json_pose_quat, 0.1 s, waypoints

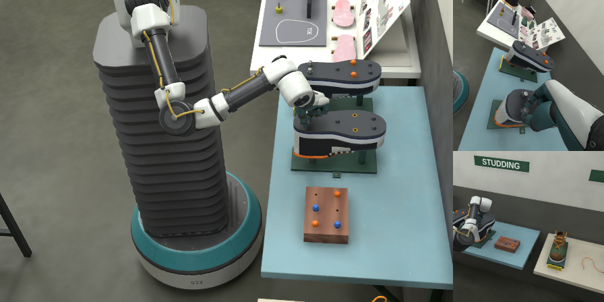R 430 -332 185, 0 0 -100, 55 84 0, 3, tips 15 34 124, 16 59 125, 6 44 72, -10 41 64, -21 39 58. Base. Camera 264 -1600 1338, -4 71 -70, 100 -2 -8
{"arm": {"position": [0.430, -0.332, 0.185], "rotation": [0.002, -0.287, -0.958, 0.000], "gripper": 0.003, "thumb": [0.015, 0.034, 0.124], "index": [0.016, 0.059, 0.125], "middle": [0.006, 0.044, 0.072], "ring": [-0.010, 0.041, 0.064], "little": [-0.021, 0.039, 0.058]}, "base": [0.000, 0.000, 0.000]}

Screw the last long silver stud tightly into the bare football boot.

{"arm": {"rotation": [0.002, -0.474, -0.880, 0.003], "gripper": 0.000, "thumb": [0.016, 0.042, 0.122], "index": [0.017, 0.051, 0.123], "middle": [0.006, 0.044, 0.069], "ring": [-0.010, 0.041, 0.062], "little": [-0.020, 0.039, 0.056]}}
